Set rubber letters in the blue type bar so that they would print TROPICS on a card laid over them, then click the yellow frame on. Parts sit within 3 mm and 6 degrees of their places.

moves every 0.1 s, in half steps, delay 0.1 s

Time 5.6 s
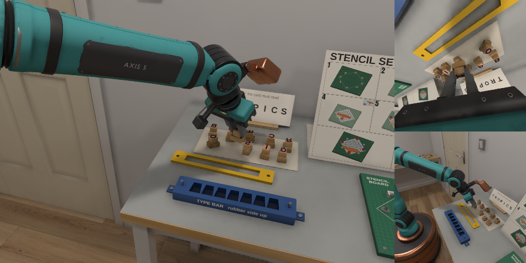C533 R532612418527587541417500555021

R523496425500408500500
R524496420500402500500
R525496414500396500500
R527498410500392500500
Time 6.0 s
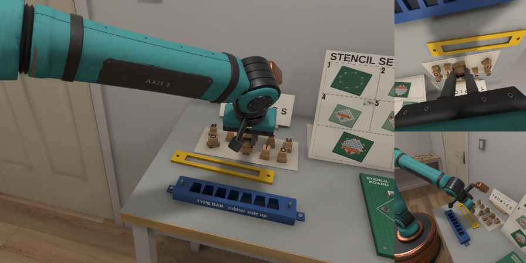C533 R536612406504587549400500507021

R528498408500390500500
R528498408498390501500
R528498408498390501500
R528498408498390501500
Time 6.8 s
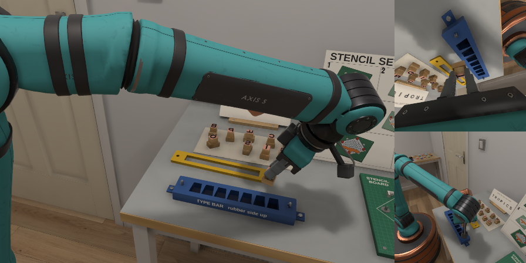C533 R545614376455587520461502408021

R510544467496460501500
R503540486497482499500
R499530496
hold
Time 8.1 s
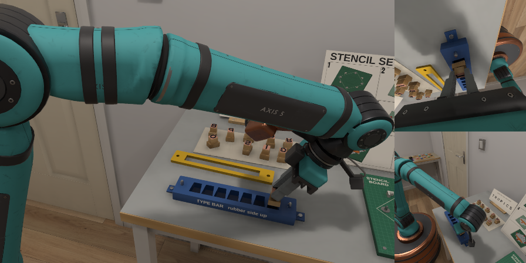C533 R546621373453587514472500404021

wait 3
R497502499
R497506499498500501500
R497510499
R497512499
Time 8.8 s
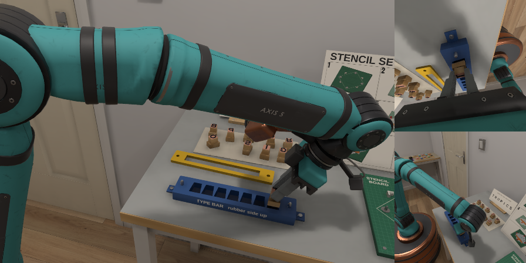C533 R546622373453587513472500404021

R497512499
R497512499
R497512499
R497512499
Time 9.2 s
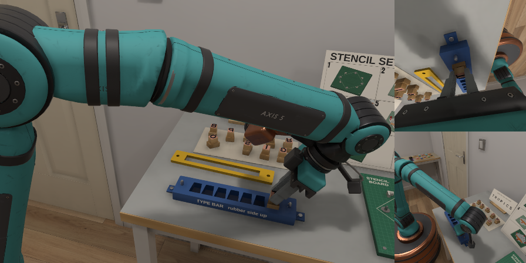C533 R546625373453587513472500404021

R497512499
R497512499
hold
hold
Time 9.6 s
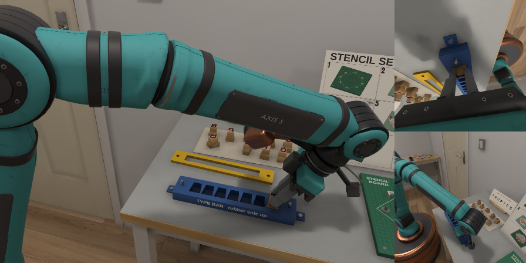C533 R546627373453587513472500404021

hold
R498498501500500500520
hold
hold
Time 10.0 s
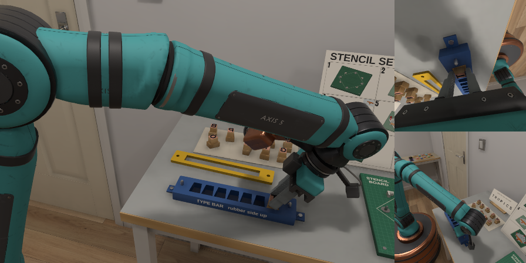C533 R546627373453587513472500404041

hold
hold
R499480498
R500458500499502498500
R504444517500524500500
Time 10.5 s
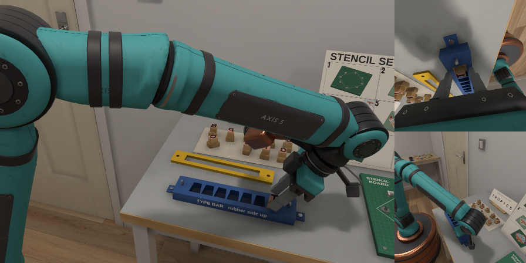C533 R546625373453587513472499404041

R509446535500550500500
R515462555501578502500
R520478566501594502500
R523490571503604501500
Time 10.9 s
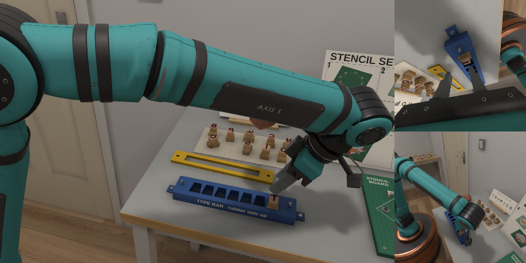C533 R548618380460587528442499419041

R524496573503608501500
R524496573503610498500
R524496573503610498500
R525496574503610498500
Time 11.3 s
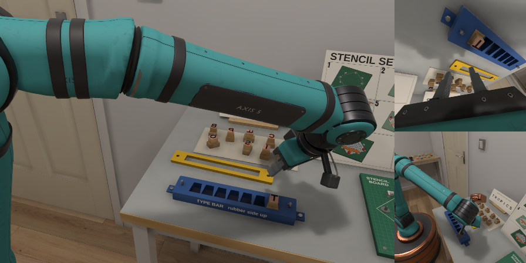C533 R552618392482587546406499466041

R524498573503610498500
R526498572503610498500
R526498572503608498500
R523496568502604496500
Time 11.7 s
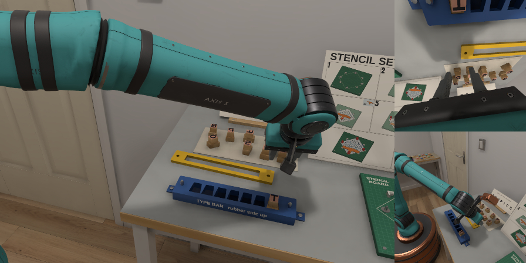C533 R556618403511587548403499525041

R523496564502598496500
R520496559502590496500
R517496556502584496500
R516496554502580496500
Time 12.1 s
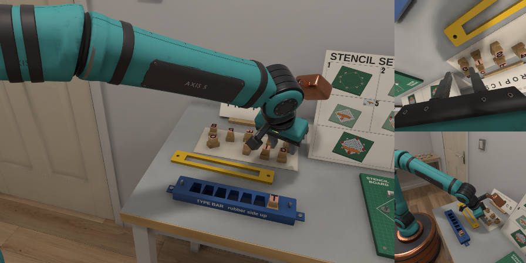C533 R560618413534587536429499570041

R517496551501578494500
R517496551501578497500
R516496549501578497500
R517498551501582497500
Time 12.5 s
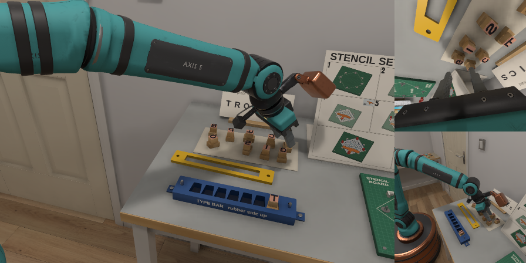C533 R563618421547586518464500593041

R519498554501586497500
R517504551501584497500
R514514543501570497500
R510520529499550498500
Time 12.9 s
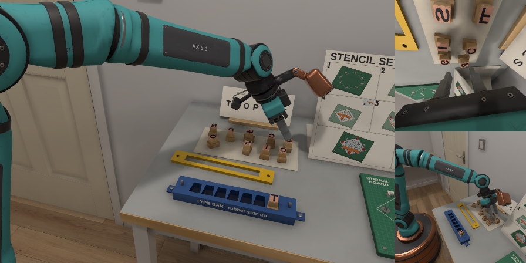C533 R566619431551586494512500599041

R505518516499528498500
R502514506
hold
hold
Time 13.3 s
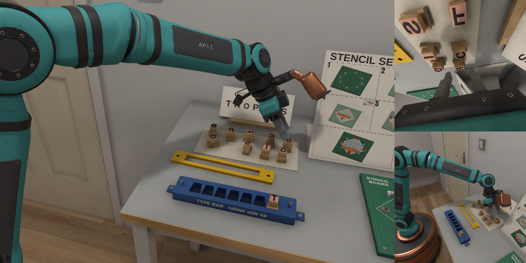C533 R566622432551585489521500598041

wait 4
R499496496
hold
hold
R499496496
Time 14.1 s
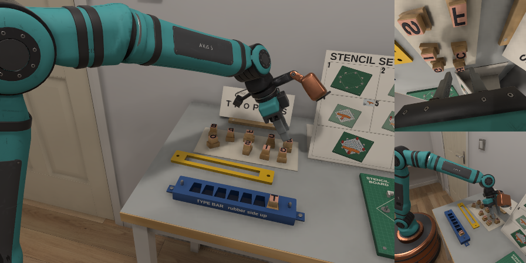C533 R567622432551585489520500598041

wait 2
R505510497
R514524496
R518532495
R517532493
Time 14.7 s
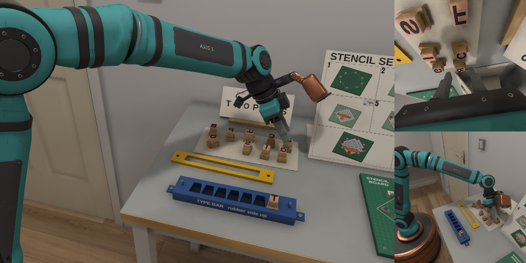C533 R568625431551585489520500598041

R511520495
hold
hold
R499500498500498500460
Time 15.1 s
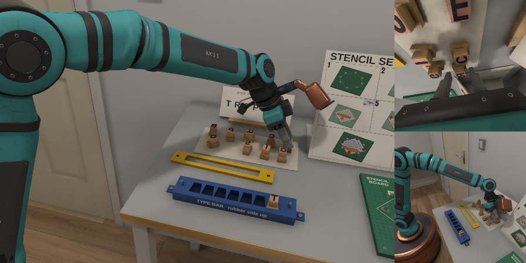C533 R570628431551585489520500598041

R499498498
hold
hold
hold
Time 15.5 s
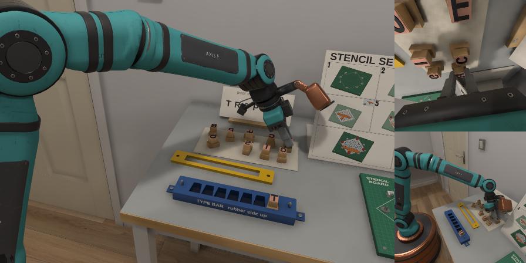C533 R570628431551585490520500598021

hold
R498474497
R498448497
R496422491502492499500
R493412486502480499500
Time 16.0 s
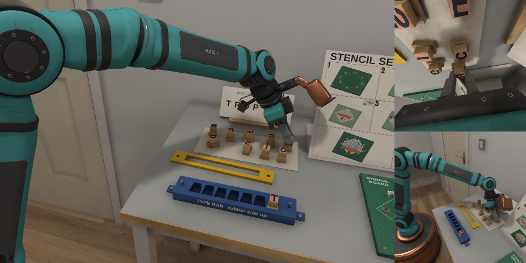C533 R570622431551585490519500598021

R485426469500456500500
R476448456500434500500
R472472447500420500500
R470484448502418499500
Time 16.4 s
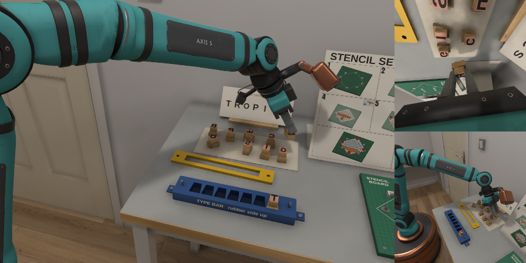C533 R566613424551586508483501599021

R470492448502420499500
R471496449502420499500
R471496449502420499500
R471496449502420499500
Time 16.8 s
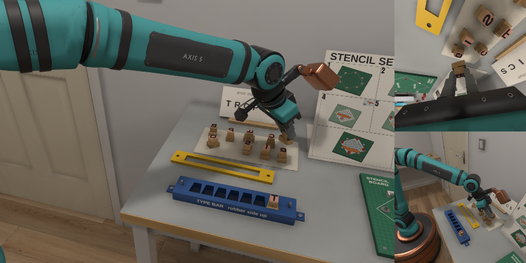C533 R562613417544586527447500585021

R469496449502418499500
R468496447500414500500
R465498444500408500500
R463496440500400500500
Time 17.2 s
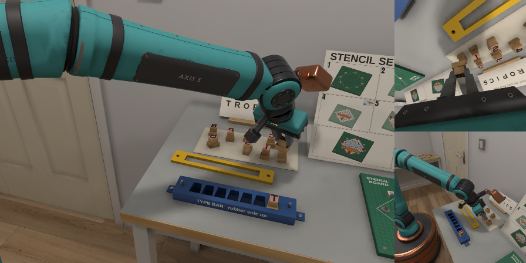C533 R558613409527586544415501552021

R460496435501396502500
R459496434501392502500
R459498431501392502500
R459498431501392502500
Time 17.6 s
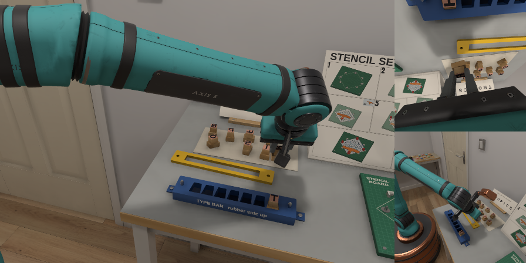C533 R552612399499585552400501497021

R458498429498392501500
R458498429498392501500
R457498428498392501500
R460500428497392502500
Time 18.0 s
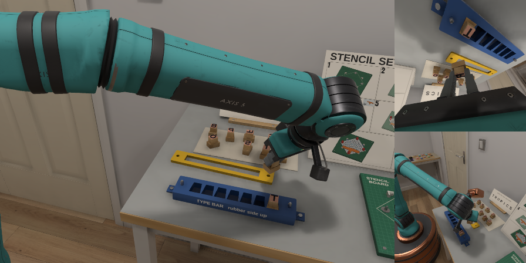C533 R545612388471585543419502442021

R460506428497392502500
R462512432497396502500
R469528446497420502500
R480538465497448502500
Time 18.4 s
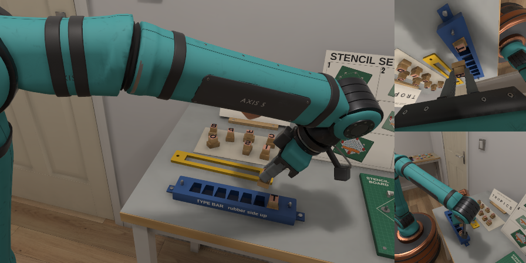C533 R539614377453586521462502408021

R491540482
R496532493
R498518497
hold
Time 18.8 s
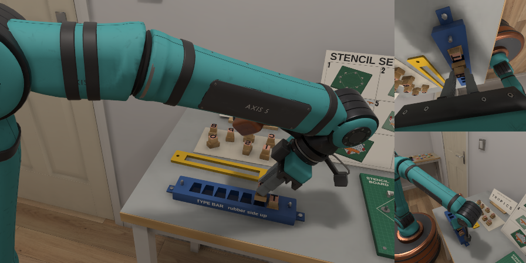C533 R538620375450585515472500404021

hold
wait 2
R498498501500498500500
R498500501
R498504501
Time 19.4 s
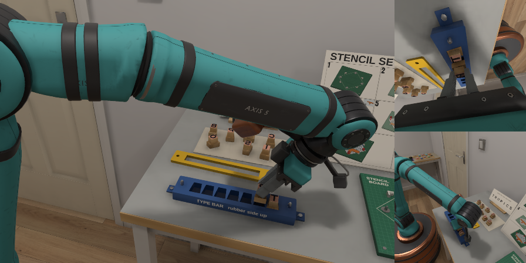C533 R538621375450585515473500404021

R497508499
R497512499497502499500
R499512498
R499514498
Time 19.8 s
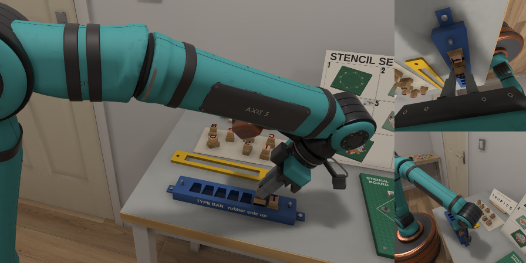C533 R538623375450585514472499404021

R499514498500500500500
R497514499
R497514499
R497514499
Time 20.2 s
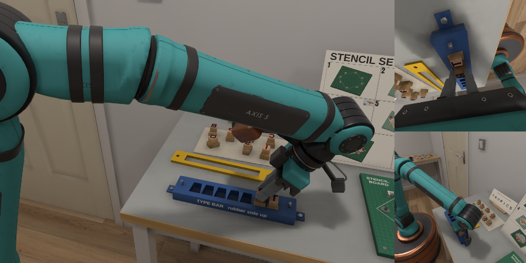C533 R538625375450585514472500404021

R497512499
R499508498
R499504498
hold
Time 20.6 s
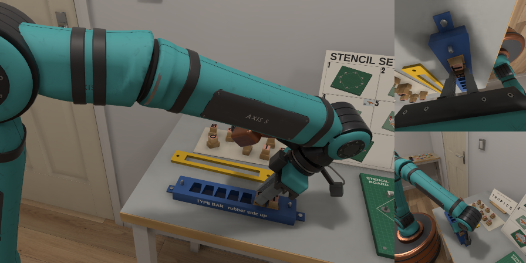C533 R538627375450585514472500404021

hold
R499500498500500500520
hold
hold
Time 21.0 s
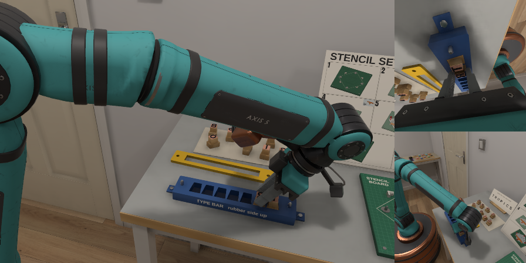C533 R538627375450585514472500404041

hold
R498488501
R498468501
R494452509499504498500
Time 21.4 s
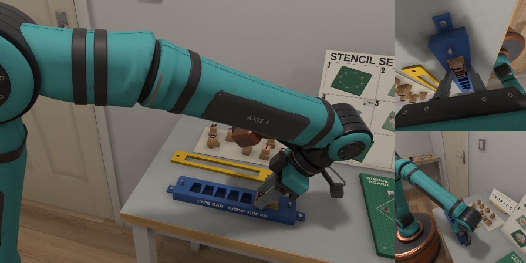C533 R538626375450585514472500404041

R488444525499510498500
R476452551499520498500
R467468581501532497500
R458484607501542497500
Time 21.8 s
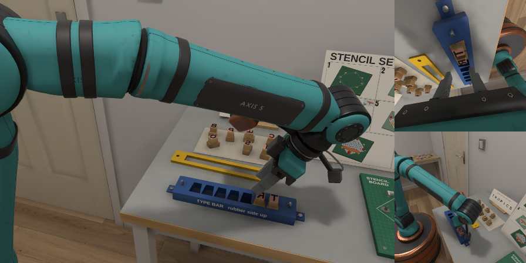C533 R536618382452586518464499407041

R452492623501548497500
R447496631501550497500
R446498636501552497500
R444498637501554497500
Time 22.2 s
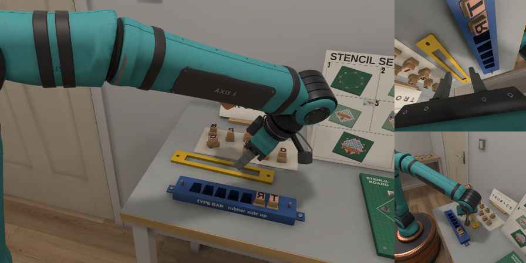C533 R528618402460587529441499420041

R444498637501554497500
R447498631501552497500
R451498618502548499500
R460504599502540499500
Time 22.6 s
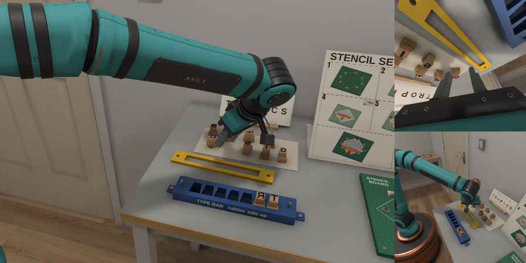C533 R520618423471588538420499440041

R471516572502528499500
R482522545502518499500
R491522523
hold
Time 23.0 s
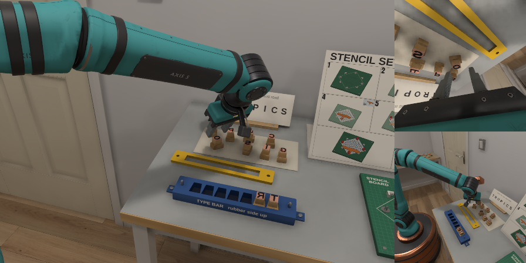C533 R516621432476588542413500451041

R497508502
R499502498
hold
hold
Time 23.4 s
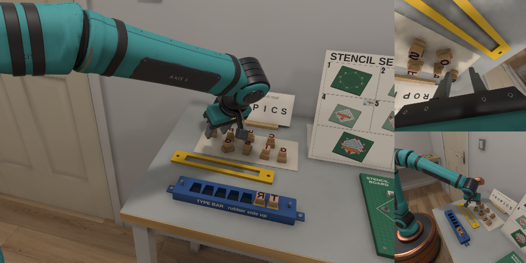C533 R516622433476587542413500451041

hold
R520494487
R540490476500498500500
R557490467500496500500
R558496469
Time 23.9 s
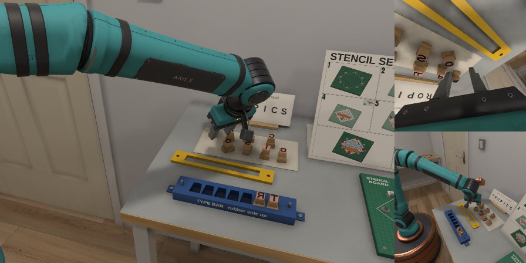C533 R521621430476587542413500450041

R542500477
R523504487
hold
R501500497
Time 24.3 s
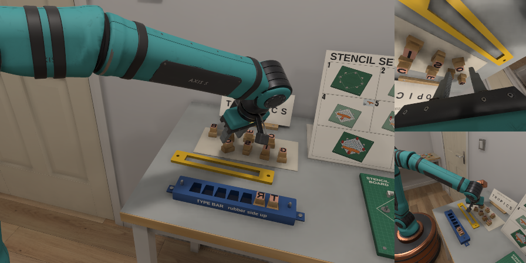C533 R527622427475587542414500449041

hold
hold
R495512503
R494524509
R492534513
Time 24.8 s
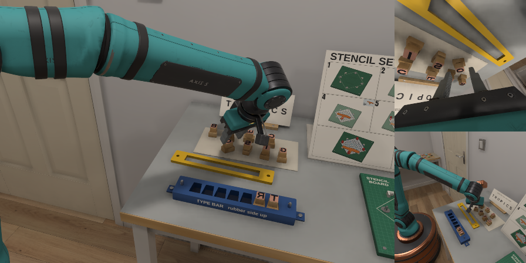C533 R526624428475587542414500449041

R492532513
R494522509
hold
hold
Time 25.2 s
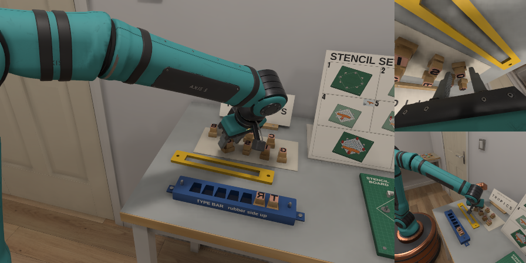C533 R526628430475587542414500449041

R497498499500500500460
hold
hold
hold
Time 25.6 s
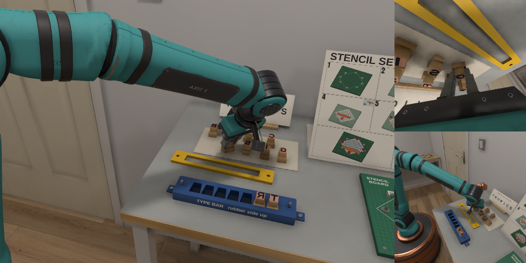C533 R525628430475587542414500449021

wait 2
R499474498
R499450498
R500424493502506499500
R501414483500518500500
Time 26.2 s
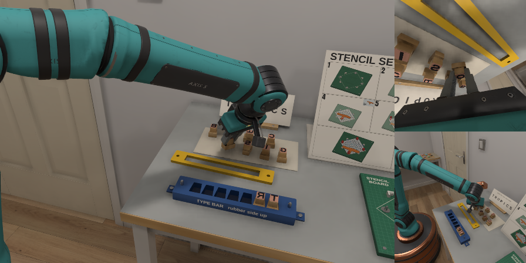C533 R525621430476587542413500451021

R503426465500546500500
R506448443500572500500
R508472428502590499500
R510486421502600499500
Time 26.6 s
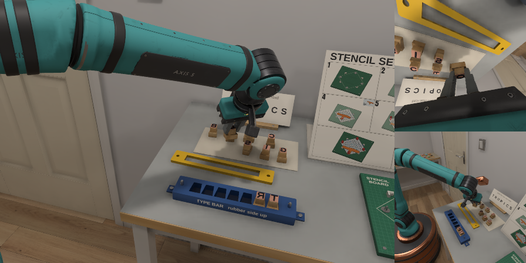C533 R526613423490587547402499480021

R511494419501604497500
R511496419499606498500
R510498417499606498500
R510498417499606498500
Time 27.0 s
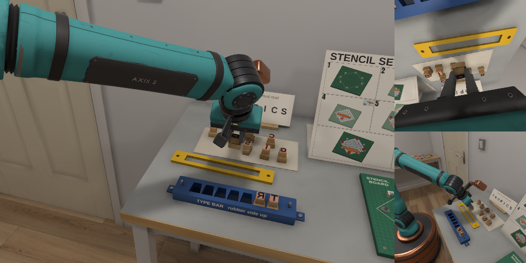C533 R528613410517587545407499537021

R510498417499604498500
R509498420499602498500
R508498421499600498500
R509498422499598498500
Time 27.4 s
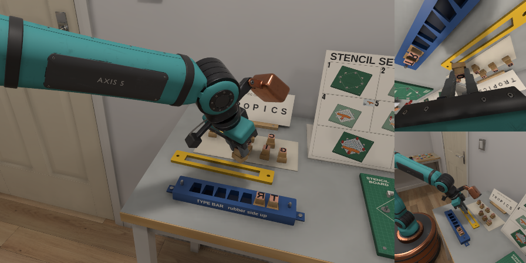C533 R530613397538588529441499581021

R509498422499598498500
R509498422499598498500
R509504422498598497500
R507514423497596499500
